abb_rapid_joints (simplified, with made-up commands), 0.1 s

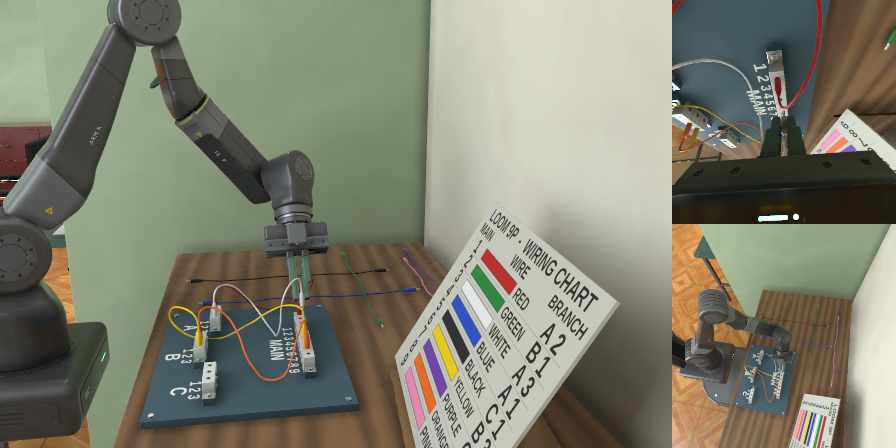R joints -21 40 98 -37 59 137, 524 -1 92, 2 -55 -84, 100 -1 3, 7. Torso joints 398. Base. Camera 428 -1018 479, 15 96 -25, 99 -16 -1
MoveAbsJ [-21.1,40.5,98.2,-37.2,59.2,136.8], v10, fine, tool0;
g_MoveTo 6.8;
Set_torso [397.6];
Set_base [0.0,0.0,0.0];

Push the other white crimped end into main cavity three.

MoveAbsJ [-21.1,42.6,97.9,-37.3,58.9,137.0], v150, fine, tool0;
g_MoveTo 0.0;
Set_base [-0.1,0.2,0.0];
